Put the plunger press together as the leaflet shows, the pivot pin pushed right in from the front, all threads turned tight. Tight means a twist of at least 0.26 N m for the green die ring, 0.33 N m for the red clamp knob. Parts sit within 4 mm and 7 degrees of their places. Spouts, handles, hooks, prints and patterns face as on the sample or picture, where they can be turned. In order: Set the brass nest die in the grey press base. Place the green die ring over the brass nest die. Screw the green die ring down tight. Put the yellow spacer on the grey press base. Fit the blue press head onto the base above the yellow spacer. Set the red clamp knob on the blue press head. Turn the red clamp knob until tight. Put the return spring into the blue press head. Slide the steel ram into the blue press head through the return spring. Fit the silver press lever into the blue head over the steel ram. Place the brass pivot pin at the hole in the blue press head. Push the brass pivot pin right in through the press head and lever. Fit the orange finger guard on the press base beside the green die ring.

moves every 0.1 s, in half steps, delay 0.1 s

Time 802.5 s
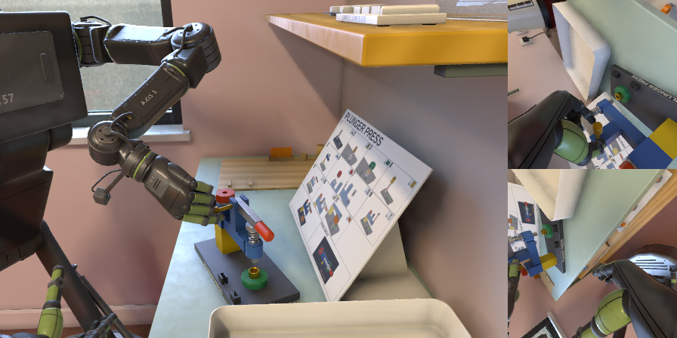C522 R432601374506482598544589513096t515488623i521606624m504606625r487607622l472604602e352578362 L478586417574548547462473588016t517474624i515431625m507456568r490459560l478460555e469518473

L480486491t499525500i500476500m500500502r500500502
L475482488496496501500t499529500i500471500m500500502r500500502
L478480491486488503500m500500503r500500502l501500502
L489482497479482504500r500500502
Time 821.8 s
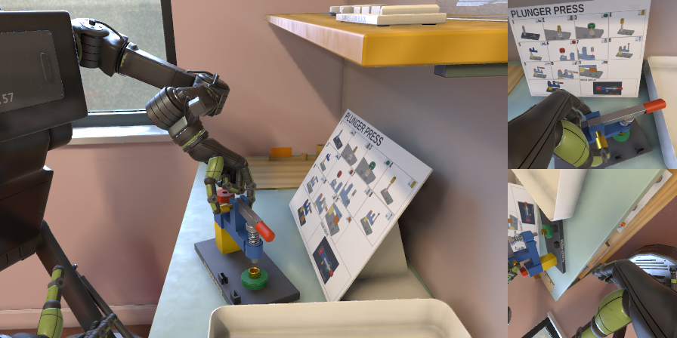C522 R432601374506482598544589513096t515488623i521606624m504606625r487607622l472604602e352578362 L487587422508588453413484454035t518488625i515421625m506455562r490457556l478458551e469550509

Lt503491500i499505500m500500501
Lt502483498i500514499
Lt502484498i501514498
Lt501485498
L499498504t501486498
Li501513499
hold
Lt500486498
hold
hold
Lt500487498i502513498
Lt499487498
hold
Li501512499
Lt498486499
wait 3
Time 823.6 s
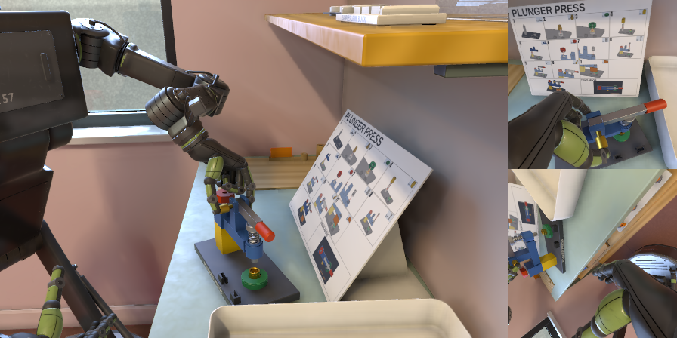C522 R432601374506482598544589513096t515488623i521606624m504606625r487607622l472604602e352578362 L486587422508588453413483453035t517487625i515420626m506455563r490457556l478458551e469550509

Lt498487498
hold
Lt497487498
hold
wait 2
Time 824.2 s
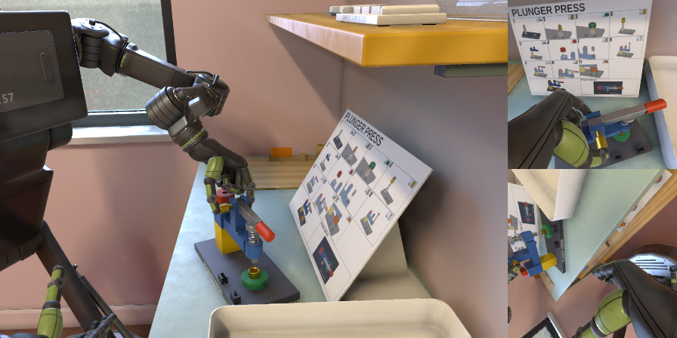C522 R432601374506482598544589513096t515488623i521606624m504606625r487607622l472604602e352578362 L486587422508588453413483453035t516487624i515420626m506455563r490457556l478458551e469550509

hold
hold
hold
hold
hold
hold
hold
Li502513498
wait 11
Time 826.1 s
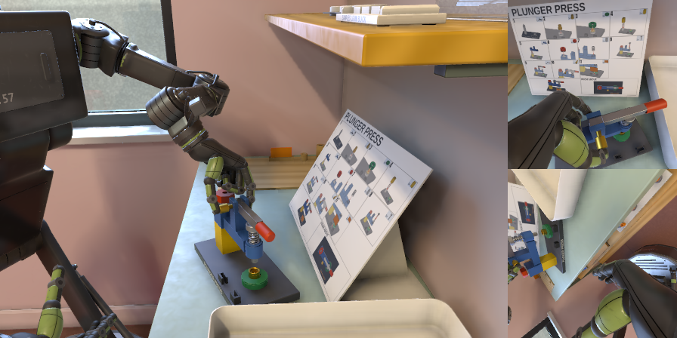C522 R432601374506482598544589513096t515488623i521606624m504606625r487607622l472604602e352578362 L486587423508588453413483453034t515487624i516421625m506455563r490457556l478458551e469550509

hold
hold
hold
hold
hold
Lt500487499
Li500512499
hold
hold
hold
Li501513498
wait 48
Lt501487499
hold
hold
hold
hold
hold
hold
hold
hold
hold
hold
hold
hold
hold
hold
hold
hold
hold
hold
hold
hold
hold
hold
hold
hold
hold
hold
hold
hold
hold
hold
Lt500488498
hold
hold
hold
hold
hold
hold
hold
hold
hold
hold
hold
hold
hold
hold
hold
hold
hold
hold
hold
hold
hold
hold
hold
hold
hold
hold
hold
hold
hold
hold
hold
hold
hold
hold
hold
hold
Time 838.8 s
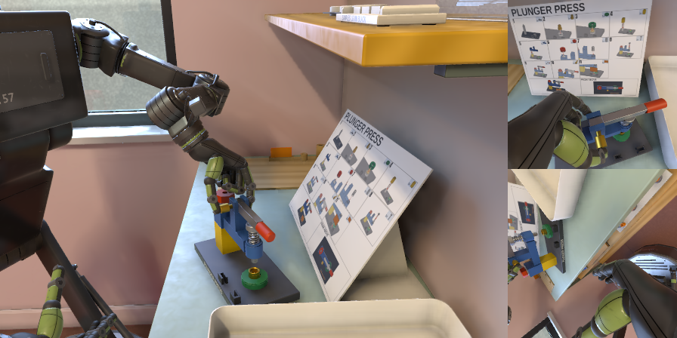C522 R432601374506482598544589513096t515488623i521606624m504606625r487607622l472604602e352578362 L486587422508588453413483454033t515486624i515421625m506455563r490457556l478458551e469550509

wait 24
Lt501488499
hold
hold
hold
hold
hold
hold
hold
hold
hold
hold
hold
hold
hold
hold
hold
Lt500489499
hold
hold
hold
hold
L501498504t501477496i502523496m500500501r500501501l500501501
Lt503462489i505538488r500501502
L504496504t504454484i506545483r500500501
L506496506t504454483
L507496504t504452482i504544482m500500499r500499499l501499499
Lt505453482
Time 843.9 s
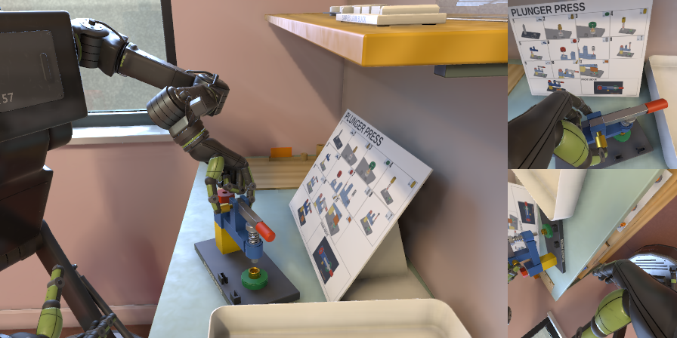C522 R432600374506482598544589513096t515488623i521606624m504606625r487607622l472604602e352578362 L487588423508588453413483454031t515485624i516423625m506455564r490457557l478459552e469550509

hold
hold
Lt505456483i506544482
hold
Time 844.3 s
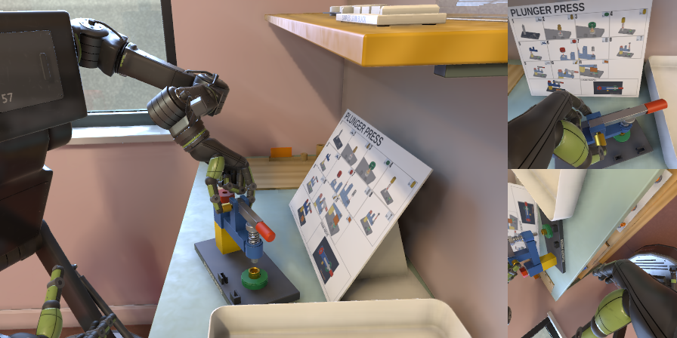C522 R432601374506482598544589513096t515488623i521606624m504606625r487607622l472604602e352578362 L487587423508588453413483454028t515482624i515424625m506455563r490457556l479458551e469550509

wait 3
L501498504t502476495i502524495
L499498501500500500500t499500500i500500501
Lt500502500i500498500
L497498503t500504500i500496500
Lt501511499i501490499m500501503r500501502l500501501
Li501489500m500501507r500500504l501503503
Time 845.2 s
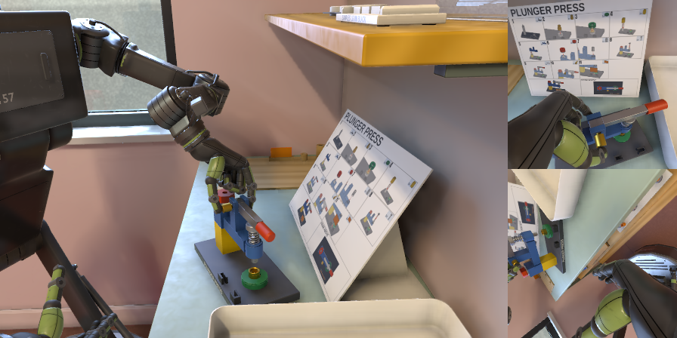C522 R432601374506482598544589513096t515488623i521606624m504606625r487607622l472604602e352578362 L487587423508588453413483454034t514486624i515420625m506455563r490457556l479458551e469550509

Lt500505500i500495500m500502507r500501505l500501504
Lt500495501i500506501m500500508r500502508l500502508
L500498500i500506500l500501506
L504498499i500505500
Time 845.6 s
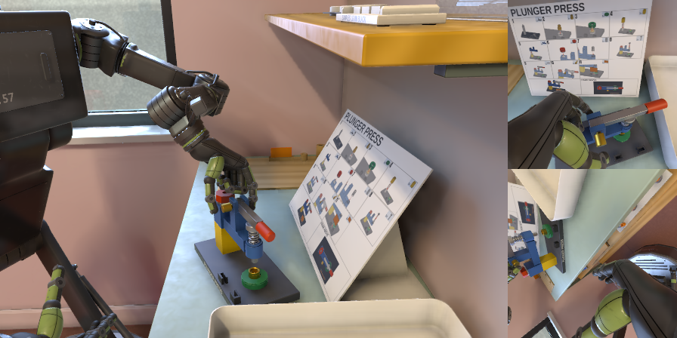C522 R432600374506482598544589513096t515488623i521606624m504606625r487607622l472604602e352578362 L487587423508588453413483454040t515491624i515416626m506457572r490459564l478461557e469550509

Lt500497500i500504500
L503498503t500497500i500505500
L503498503i500505500
L504498504t500501500i500505500
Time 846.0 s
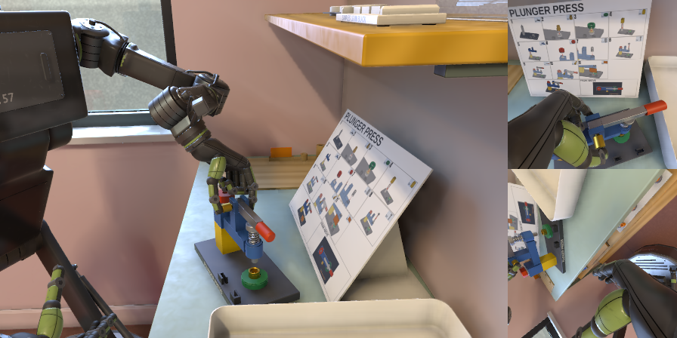C522 R432601374506482598544589513096t515488623i521606624m504606625r487607622l472604602e352578362 L488587422508588453413483454033t515487625i515422626m506456574r490460566l479461559e469550509

L504498504i499505500
L503498506i500505500
L501498504t501500500i500506500
Lt501493499i501505499
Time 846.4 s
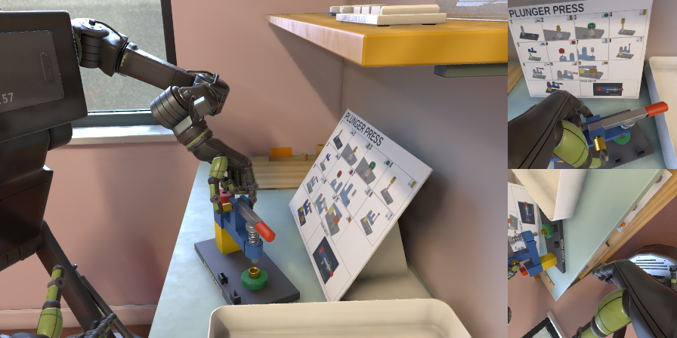C522 R432601374506482598544589513096t515488623i521606624m504606625r487607622l472604602e352578362 L488587423508588453413483454034t515490625i515427626m506456574r490460566l479461559e469549509

Lt501477497i502518495m500500498r500500498l500499498
Lt503461491i505532488m500500497r500500497l501500497
Lt505452484i507541481m500500497l501500497
Lt505452484i505541481m500500497r500500497l501499498
Lt505452483i504542480m500500497r500500497l501500498
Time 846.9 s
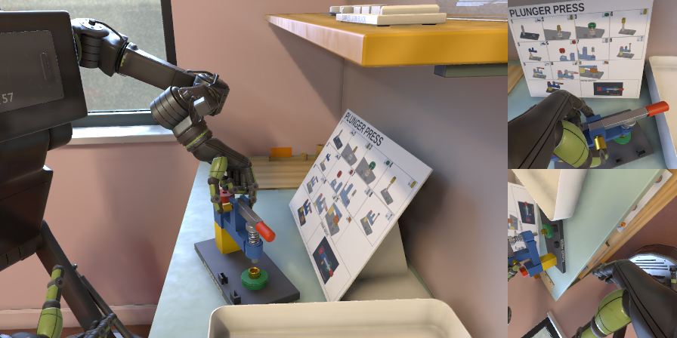C522 R432600374506482598544589513096t515488623i521606624m504606625r487607622l472604602e352578362 L488588423508588453413483454029t515487624i517429625m506456571r491460563l479461556e469550509

Lt505454484m500500497l500500498
Lt506455484m500500497r499500497l500500498
Lm500500497l500500498
Lm500500497r500499497l500499498
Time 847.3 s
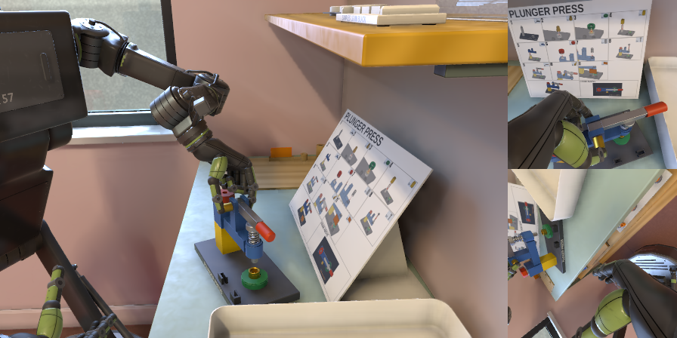C522 R432601374506482598544589513096t515488623i521606624m504606625r487607622l472604602e352578362 L488587422508588453413483454028t514485624i515429625m506456567r490460560l479460554e469549509

Lm500500497l500499498
L500498506500500500500t505463490i506535486
L499498504t502485498i502514497m500500501r500500501l500501500
L496498501t500501500i501499500r499501501l500501501
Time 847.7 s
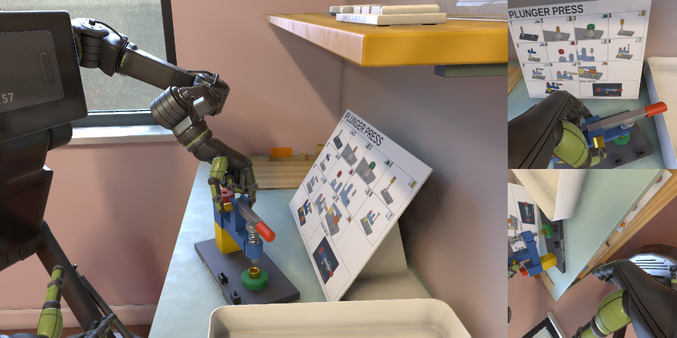C522 R432601374506482598544589513096t515488623i521606624m504606625r487607622l472604602e352578362 L489587422508588453413484454028t514486624i514429625m506456564r490459557l479459552e469549509

Lt500502499i501497500
Lt500504500i500495500
Lt501510500i500488500m500500504r500500502l500500502
Lt501507500i500487500m500500506
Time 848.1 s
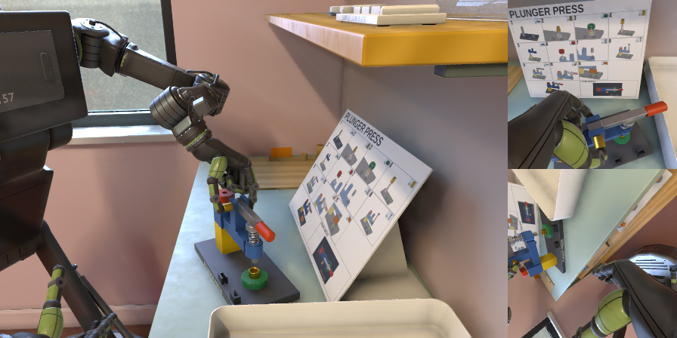C522 R432600374506482598544589513096t515488623i521606624m504606625r487607622l472604602e352578362 L488587422508588453413484454034t514489624i515424625m506456566r490460559l478460553e469550509

Lt501502500i500493500m500500506r500499504l500500504
Li500498500m500500505r500500504
Lr500500504l501500503
L499494504
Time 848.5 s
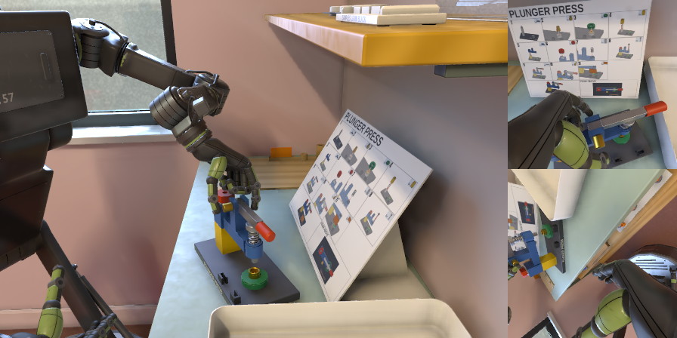C522 R432601374506482598544589513096t515488623i521606624m504606625r487607622l472604602e352578362 L488587422508588453413483454043t515493624i515414625m506456573r490460563l478461557e469550509

L496482510r500500502l501500502
L494470520
L494470540501496501500e508482526
L498478561504492501500t500493500i500508500
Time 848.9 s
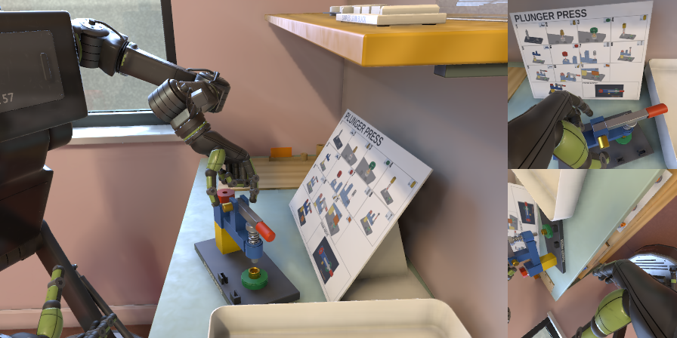C522 R432601374506482598544589513096t515488623i521606624m504606625r487607622l472604602e352578362 L487583425508588453413483454043t515493624i515414625m506456574r490460566l479461559e470549510

L509492584506486503500t500488500i500513500
L517502601506480503500t500488500i500512500
L520508606507480504500t500490500i500512500e487488579
L521506608508480506500t500492500i500507500e486480578
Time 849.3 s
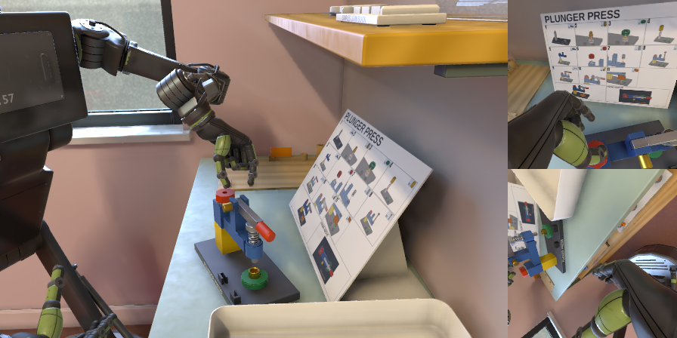C522 R432600374506482598544589513096t515488623i521606624m504606625r487607622l472604602e352578362 L490583444512590458419484443025t515482624i515426625m506456574r490460566l479461559e469546523

L522506606508480506500t500492500e482480576
L522508604507480504500t500502500e478482575
L522508604507480504500t501490498i502514497m500500499r500500499l500500499e475478572
L524508605508478506500t500497500i500503500m500500501r500500501l500500501e472476569
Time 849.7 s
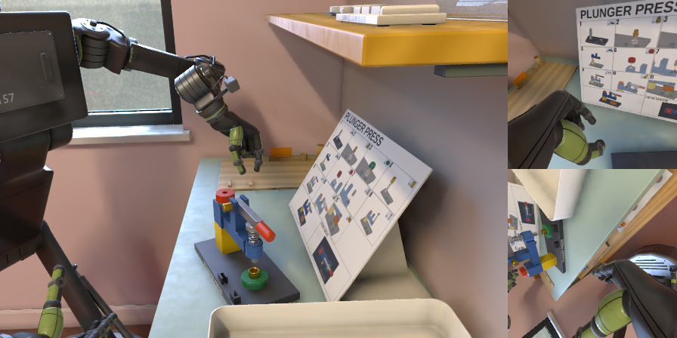C522 R432601374506482598544589513096t515488623i521606624m504606625r487607622l472604602e352578362 L495584467514593465429484431017t515476624i515432625m506456574r490460566l479461559e465542540

L524506605508480506500t502484496i502513496m500500499r500500499l500500499e469474563
L524508605507480504500t500501501i499495501m500500501r500500501l500500501e467470563
L524510605507480504500t501492498i501508498m500500499r500500499l500500499
L524508602507478504500t499506502i498492502m500500501r500500501l501500501
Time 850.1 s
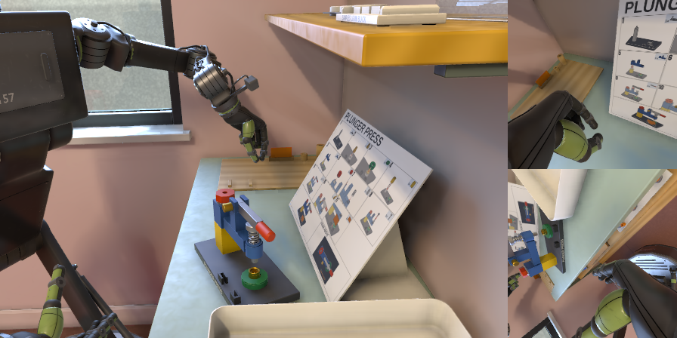C522 R432600374506482598544589513096t515488623i521606624m504606625r487607622l472604602e352578362 L501587490515595472441486420004t516467623i516440624m507456574r490460566l478461559e458536555

L524508602507480504500
L525508604508480506500
L525508604510480504500
L524508602508480503500
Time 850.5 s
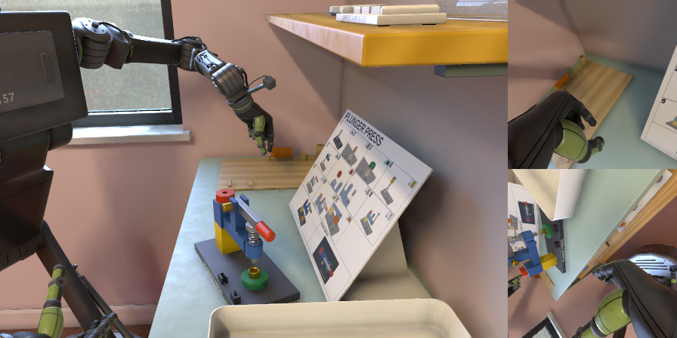C522 R432600374506483598544589513096t515488623i521606624m504606625r487607622l472604602e352578362 L506589513515597480455488411010t515471624i515435625m507456574r490460566l479461560e451530565

L525510604507480504500t500501500
L525510604507478504500
L525512601507478504500
L525512601510480504500
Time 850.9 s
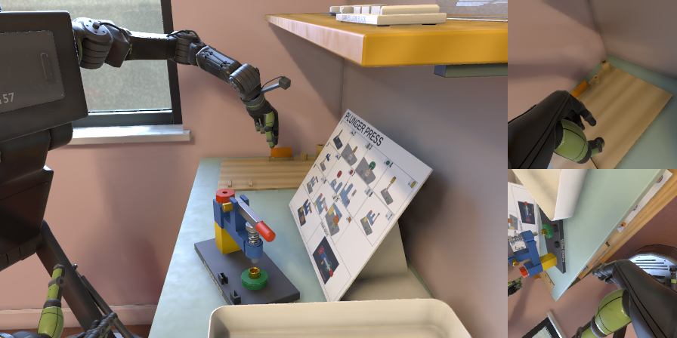C522 R432600374506483598544589513096t515488623i521606624m504606625r487607622l472604602e352578362 L512592535514598487470492405011t515471624i515435625m507456574r490460566l479461560e446525570

L527512602510480504500
L525514601507480504500
L525516601507480504500
L527518599508480503500
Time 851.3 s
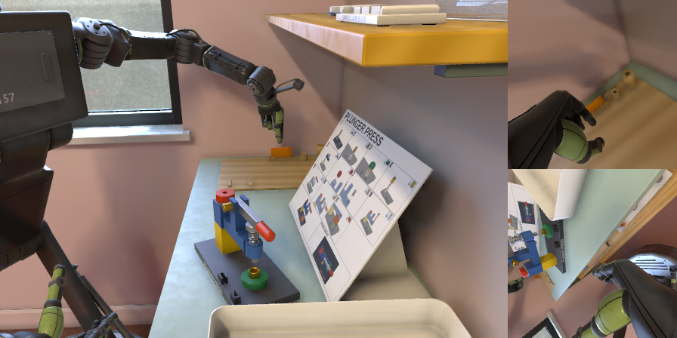C522 R432600374506483598544589513096t515488623i521606624m504606625r487607622l472604602e352578362 L519596558511599495485496401011t515472624i515435625m507456574r490460566l479461560e444524571

L527522594508480503500
L524526585508482503500e523520478
L517524561506486503500
L511516534504492501500
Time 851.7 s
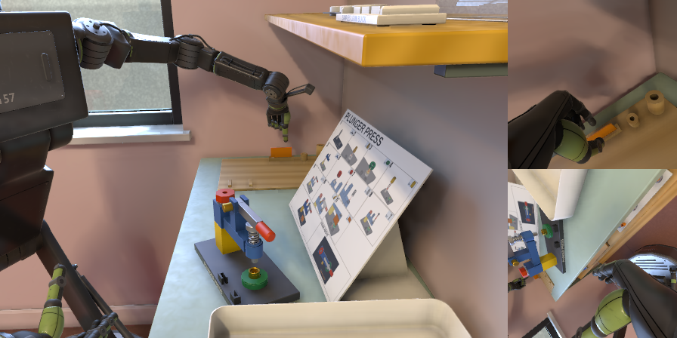C522 R432600374506483598544589513096t515488623i521606624m504606625r487607622l472604602e352578362 L524602578508600501499502400011t515472624i515435625m507456574r490460566l479461560e448528568

L504508513
hold
hold
hold
hold
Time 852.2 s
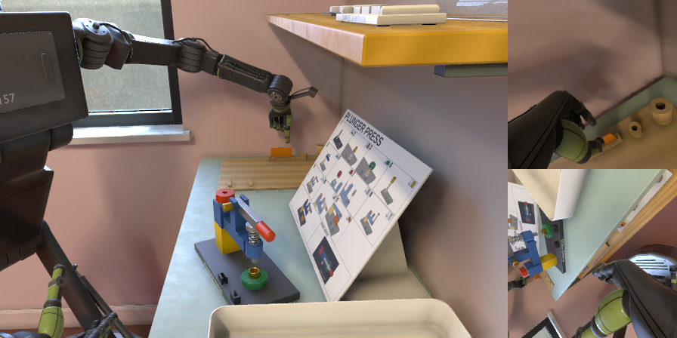C522 R432600374506483598544589513096t515488623i521606624m504606625r487607622l472604602e352578361 L526604581508600503501503400011t515472624i515435625m507456574r490460566l479461560e450530566

hold
L497496494
hold
hold
L497498500
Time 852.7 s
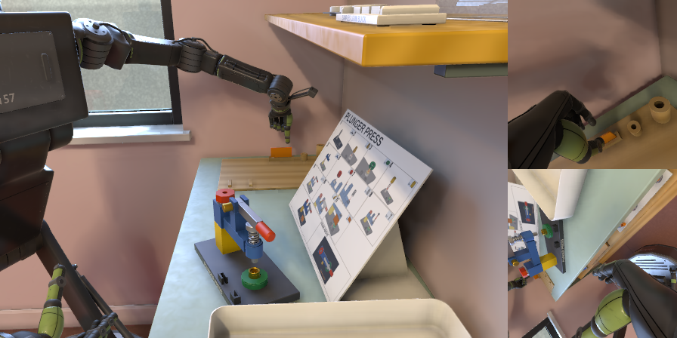C522 R432600374506483598544589513096t515488623i521606624m504606625r487607622l472604602e352578361 L526604580508600503501503400011t515472624i515435625m507456574r490460566l479461560e450530566

L497506500
L499518499
L499532499
L499540499500498500500
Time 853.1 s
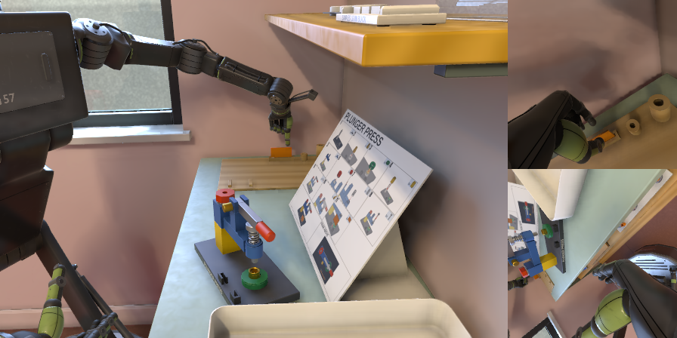C522 R432600374506483598544589513096t515488623i521606624m504606625r487607622l472604602e352578361 L526607580508600503501503400011t515472624i515435625m507456574r490460566l479461560e450531565

L499534499
L500522500
L499510501
hold
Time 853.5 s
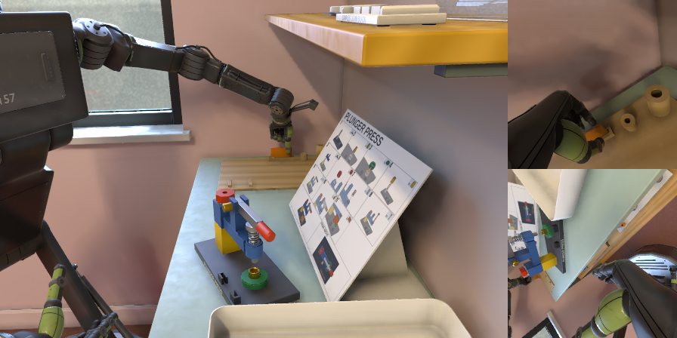C522 R432600374506483598544589513096t515488623i521606624m504606625r487607622l472604602e352578361 L526614580508600503502503400011t515472624i515435625m507456574r490460566l479461560e452535562

hold
Lt500495500i500503500
hold
Li500503500
Lt500496500i501504500
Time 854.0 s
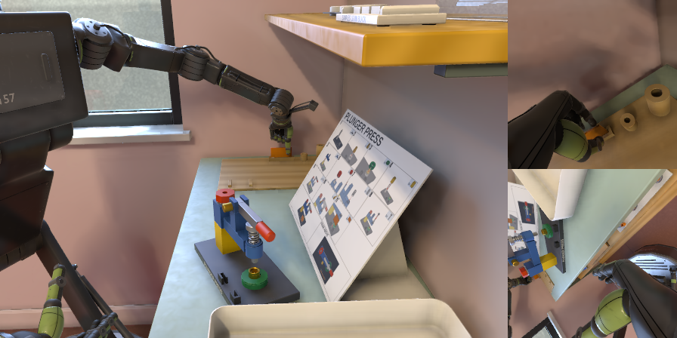C522 R432600374506483598544589513096t515488623i521606624m504606625r487607622l472604602e352578362 L526614580508600503502503400007t515468624i515437625m507456574r490460566l479461560e452536562

Lt500497500
Lt500496500i501504500
Lt500496500i500504500
Lt500496500
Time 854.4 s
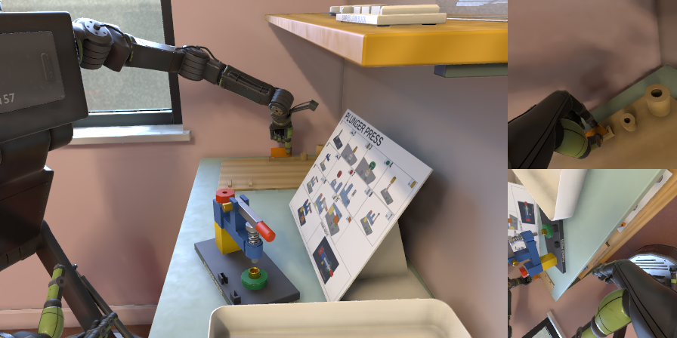C522 R432600374506483598544589513096t515488623i521606624m504606625r487607622l472604602e352578361 L526614580508600503502503400001t515464624i516441625m507456574r490460566l479461560e452536562

Lt500496500i500504500
Lt499496500i500504500
Lt500496500
Lt500498499
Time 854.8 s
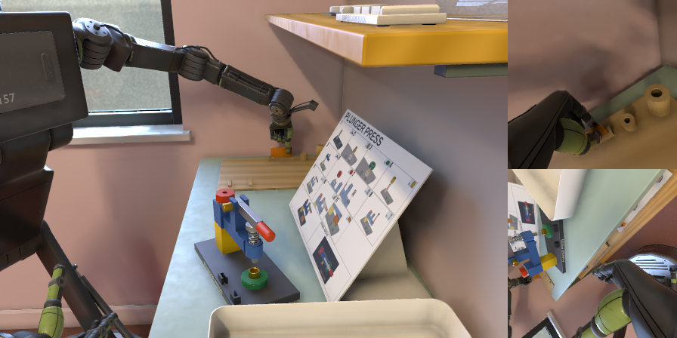C522 R432600374506483598544589513096t515488623i521606624m504606625r487607622l472604602e352578361 L526614580508600503502503400000t515460625i516444626m507456574r490460566l479461560e452536562

Lt501494497i501506497m500500498r500500498l500500498
Lt501490496i502511496m500500497r500500497
Lt501489496i502510496m500500497l501500497
L497496497m500500497r500500497
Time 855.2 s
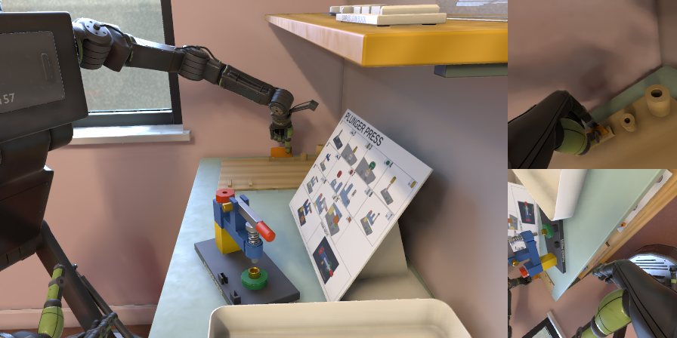C522 R432600374506483598544589513096t515488623i521606624m504606625r487607622l472604602e352578361 L526614581508600503502503400000t515459624i516446625m507456573r490460565l479461558e452536562

Lm500500497r500500497l501500497
Lm500500497
Lm500500497r500500497l500500498
L497494500m500500497l500500498
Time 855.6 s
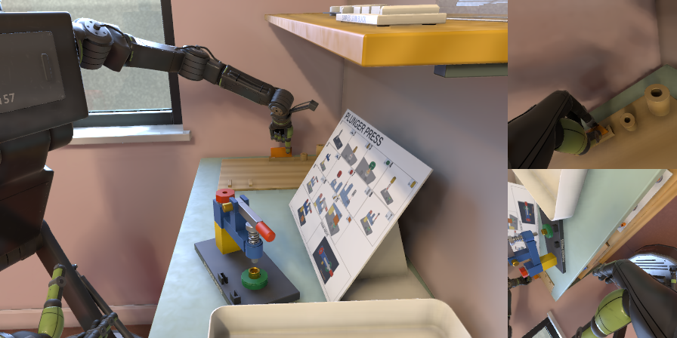C522 R432600374506483598544589513096t515488623i521606624m504606625r487607622l472604602e352578361 L526614580508600503502503400000t515459624i517446625m507456569r490460561l479461555e452536562

L497482500
L497466497m500500497r500499497l500499498
L493452482501504499500
L486442463500510500500
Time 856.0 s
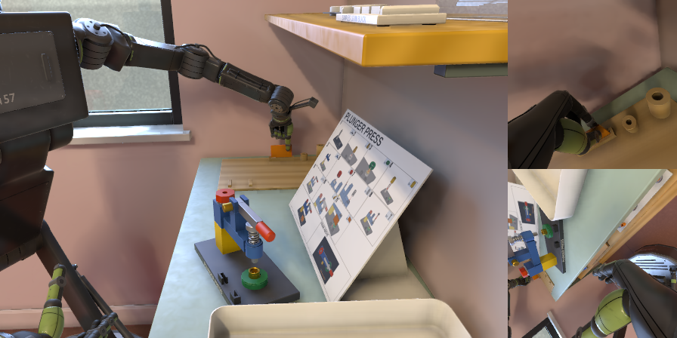C522 R432600374506483598544589513096t515488623i521606624m504606625r487607622l472604602e352578362 L526611580508600503502503400000t515459624i517446625m507456566r490460559l479460553e452534563

L480432442500514500500m500499498r500499499l500499499
L476430426500514500500
L472436416500516500500
L469442410499516501500t502490496r499499499l500499499
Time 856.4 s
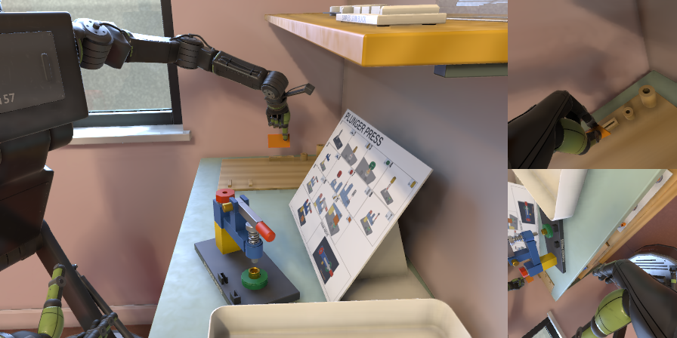C522 R432600374506483598544589513096t515488623i521606624m504606625r487607622l472604602e352578361 L523597569509600503493503400000t515459624i517446625m507455563r490458557l478459552e448527568

L469444408499516501500
L467448406500516500500
L468452403500516500500
L468456403499516501500
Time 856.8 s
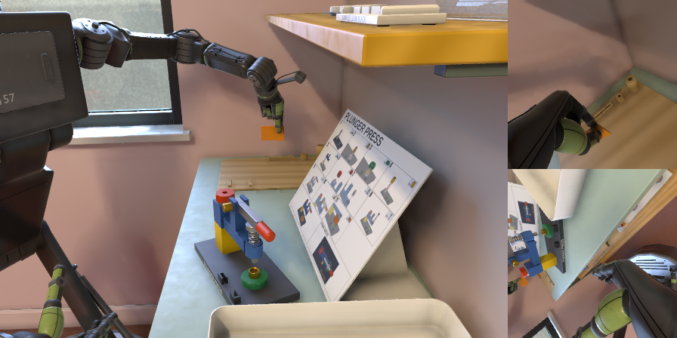C522 R432600374506483598544589513096t515488623i521606624m504606625r487607622l472604602e352578361 L516585549509600502481504402000t516459624i517446625m507455563r490458556l478458551e447525569

L466460402499516501500e526508475
L466462402500516500500e530508471
L470466412500514500500
L474472422499512501500e532506467
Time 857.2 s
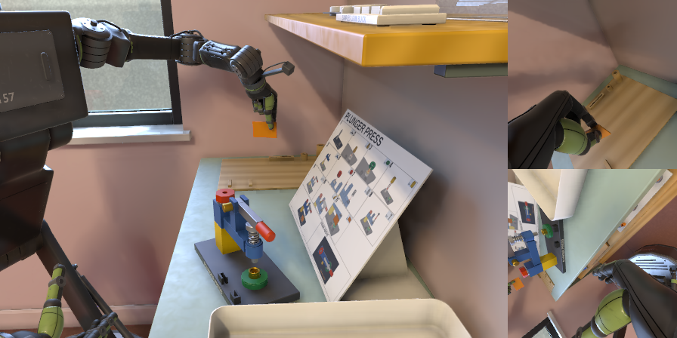C522 R432600374506483598544589513096t515488623i521606624m504606625r487607622l472604602e352578362 L509577528509600501469504405000t516459624i517446625m507455563r490458556l478458551e451526565

L473474423499514501500e534476467
L472474419500514500500e540452461
L472474413500514500500e545450448
Re503500500 L470474406499514501500e545450440
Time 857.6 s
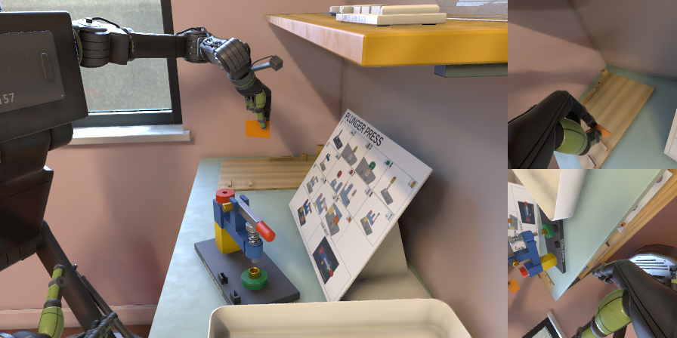C522 R432600374506483598544589513096t515488623i521606624m504606625r487607622l472604602e352578362 L504571511509600500459504409000t516459624i517446625m507455563r490458556l478458551e459522558

Re501502501 L468474400499516501500e543452430
L468476400500516500500e542458417
L466478399500516500500e538460413
L468482398499516501500e533458407
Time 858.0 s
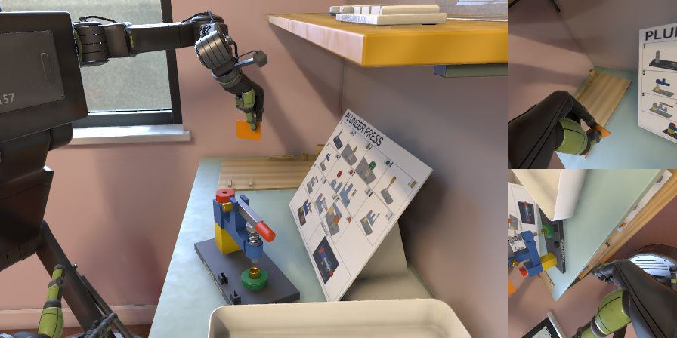C522 R432601374506482598544589513096t515488623i521606624m504606625r487607622l472604602e352578362 L497566490509600499449504414000t516459624i517446625m507455563r490458556l478458551e468512543

L469484396499516501500e524446401
L470488395500516500500e514434394
L470490395500516500500e505436390
L470492395499516501500e495442391
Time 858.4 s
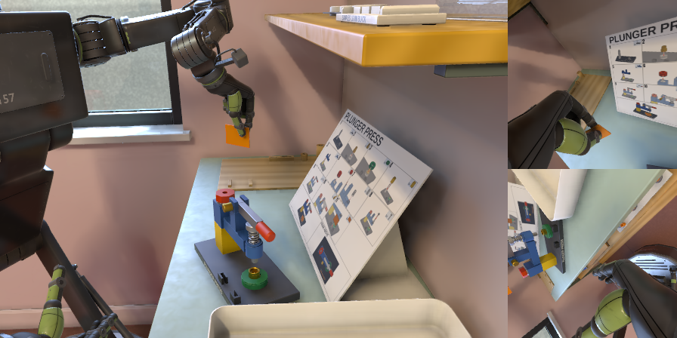C522 R432601374506482598544589513096t515488623i521606624m504606625r487607622l472604602e352578362 L491564467509600498439504421000t516459624i517446625m507455563r490458556l478458551e474500522

L472498396499518501500e492466397
L473504398500518500500e493494404
L476510398499516501500e492512405
L479518398499516501500e486518405
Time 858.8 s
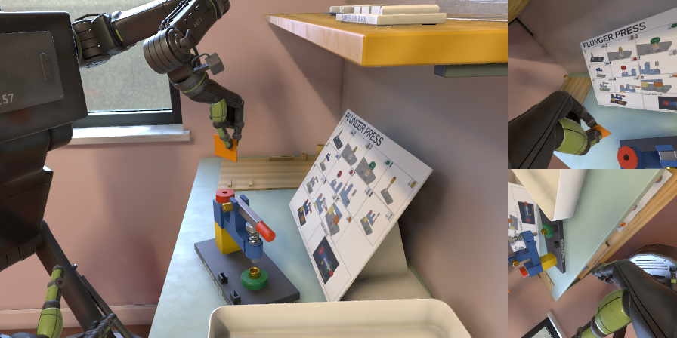C522 R432600374506482598544589513096t515488623i521606624m504606625r487607622l472604602e352578362 L485563444508600498430504429000t516459624i517446625m507455563r490458556l478458551e472493499

L480524399499516499500e482522409
L483534402499516499500e479532415
L489542405497516500500e476538420
L494556414497518500500e477556428
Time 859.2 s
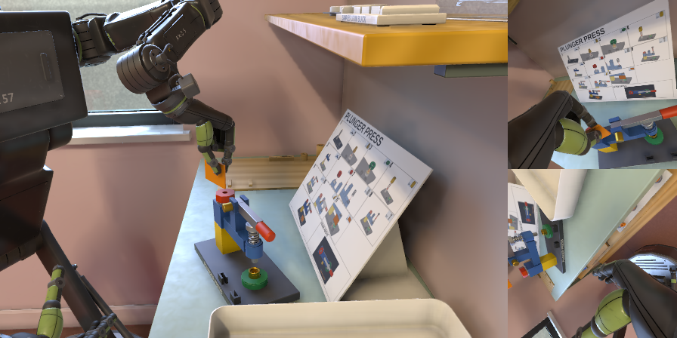C522 R432601374506482598544589513096t515488623i521606624m504606625r487607622l472604602e352578362 L481569421507600497422504437000t516459624i517446625m507455563r490458556l478458551e469498478

L503566422499518499500e477568436
L509578435499516499500e480586447
Re503498500 L515586446499516499500e484600466
L519588465499516499500e485606481
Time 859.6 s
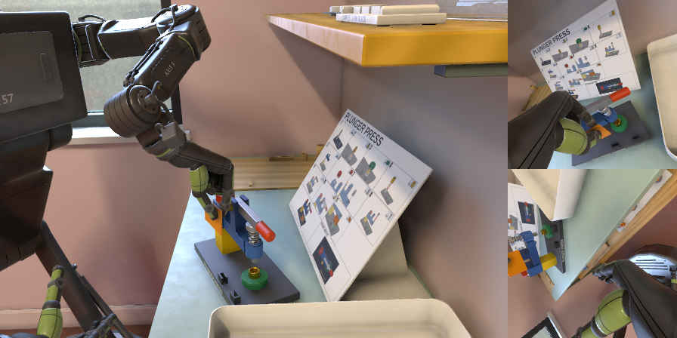C522 R432600374506482598544589513096t515488623i521606624m504606625r487607622l472604602e352578362 L481584403506600496415503448000t516459624i517446625m507455563r490458556l478458551e464512464

L523586481499514499500e486596497
L521568493499510499500e487576501
L516548502499506499500e490556504
L510524504e494528506
